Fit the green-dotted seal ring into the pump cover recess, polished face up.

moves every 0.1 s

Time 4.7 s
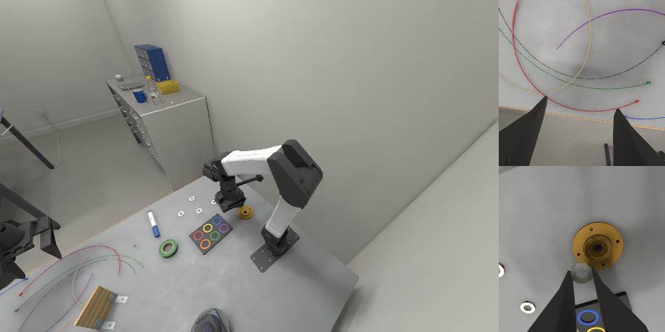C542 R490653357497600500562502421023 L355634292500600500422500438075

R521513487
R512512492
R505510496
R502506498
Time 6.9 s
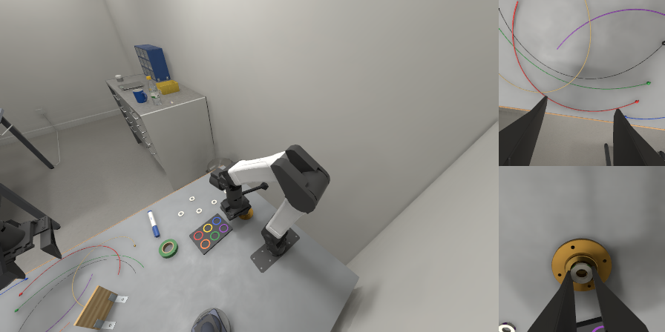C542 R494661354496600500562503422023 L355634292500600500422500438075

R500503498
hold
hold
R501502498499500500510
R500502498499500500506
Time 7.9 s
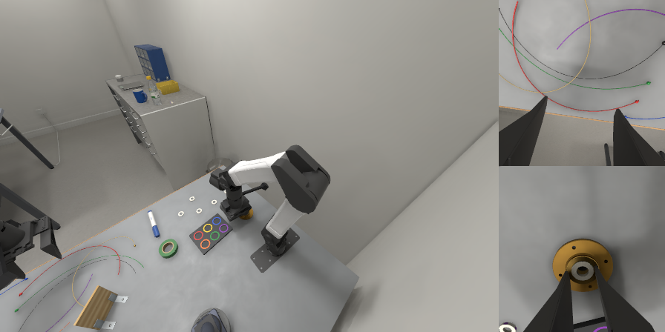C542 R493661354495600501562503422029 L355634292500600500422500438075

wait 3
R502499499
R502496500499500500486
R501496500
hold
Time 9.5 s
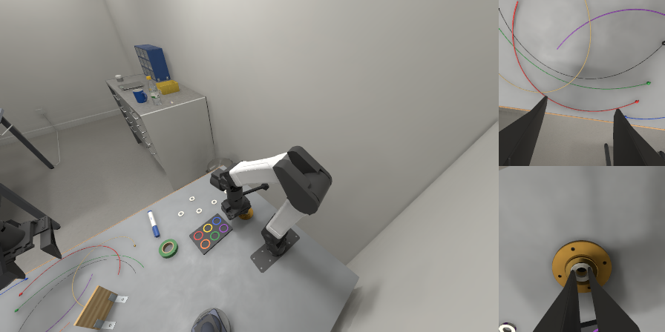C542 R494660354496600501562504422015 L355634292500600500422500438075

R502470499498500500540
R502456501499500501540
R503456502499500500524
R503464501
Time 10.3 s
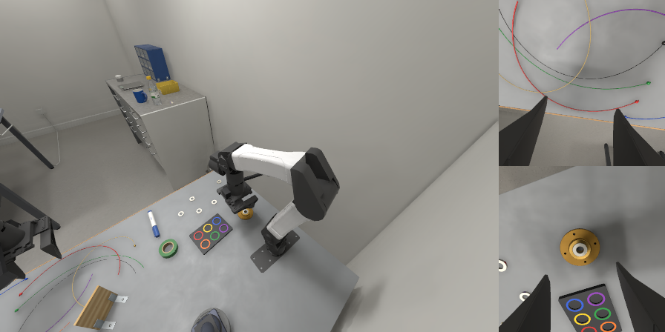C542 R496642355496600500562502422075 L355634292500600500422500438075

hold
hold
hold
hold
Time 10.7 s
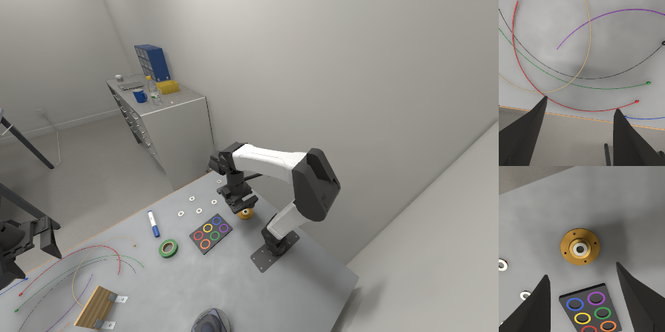C542 R496642355496600500562503422075 L355634292500600500422500438075

hold
hold
hold
hold
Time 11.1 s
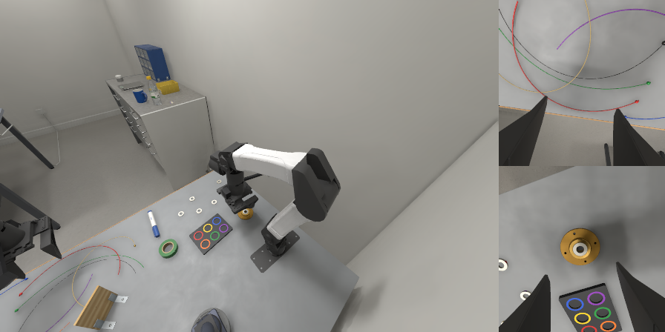C542 R496642355496600500562503422075 L355634292500600500422500438075

hold
hold
hold
hold
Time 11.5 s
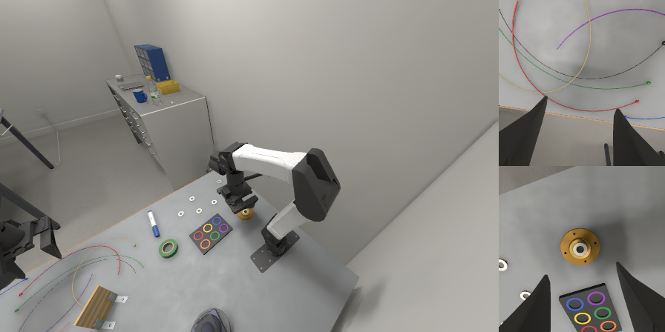C542 R496642355496600500562503422075 L355634292500600500422500438075

done
